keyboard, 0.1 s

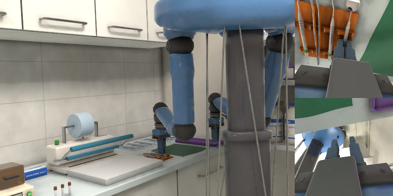R 366 357 1842, 0 100 0, 65 0 76, 26. L 61 391 1746, 0 100 0, 65 0 76, 7. Base. Camera 418, 0 6 100, 100 4 0

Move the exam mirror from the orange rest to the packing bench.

L> d4 r9 w6 x7
